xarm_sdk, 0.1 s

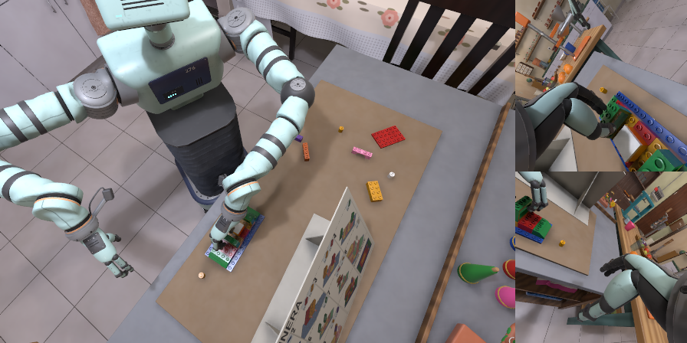R 520 -354 150, 0 0 -100, 100 0 0, 76, tips 12 -5 104, 17 84 105, 3 84 105. L 596 -112 80, 8 0 -100, -36 93 -3, 27, tips 12 -18 104, 16 -57 105, 4 -58 106. Base. Camera 802 -76 819, -41 17 -90, 50 86 -6
right.set_servo_cartesian([519.5, -353.5, 150.0, -179.9, 0.1, 90.3])
right.set_gripper_position(806)
right.move_thumb(12.4, -5.1, 104.3)
right.move_index(17.3, 83.9, 105.3)
right.move_middle(3.5, 83.9, 105.1)
left.set_servo_cartesian([596.4, -111.7, 80.0, -178.3, 4.3, -158.6])
left.set_gripper_position(285)
left.move_thumb(12.4, -17.9, 104.1)
left.move_index(16.3, -57.5, 105.1)
left.move_middle(4.3, -57.7, 105.8)
base.move(0.0, 0.0, 0.0)

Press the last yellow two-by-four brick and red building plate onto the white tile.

right.set_servo_cartesian([519.6, -353.5, 149.7, -179.9, 0.2, 90.3])
right.set_gripper_position(808)
right.move_thumb(12.4, -5.3, 104.2)
right.move_index(17.4, 84.2, 105.3)
right.move_middle(3.4, 84.3, 105.1)
left.set_servo_cartesian([596.8, -111.7, 95.2, -178.4, 4.3, -158.6])
left.set_gripper_position(301)
left.move_thumb(12.4, -18.9, 104.1)
left.move_index(17.1, -59.6, 104.9)
left.move_middle(3.3, -59.7, 104.8)
base.move(-0.1, -0.2, 0.0)
